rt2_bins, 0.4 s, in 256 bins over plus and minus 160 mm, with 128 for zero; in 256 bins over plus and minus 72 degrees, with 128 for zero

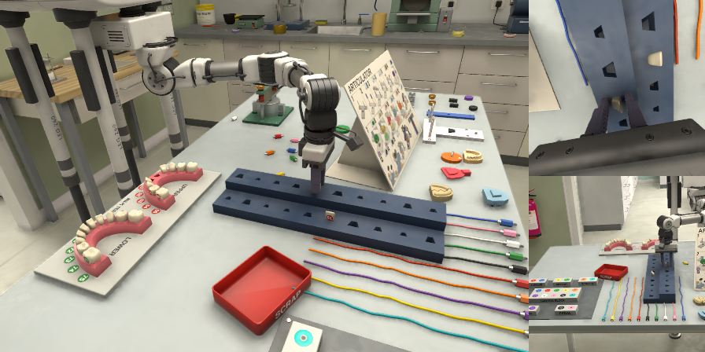R 805 -220 66, 0 1 -100, -2 -100 -1, 29. Base. Camera 973 -930 531, -34 79 -52, 93 37 -5

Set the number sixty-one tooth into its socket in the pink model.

0 127 128 128 128 128 128 249 128 128 128
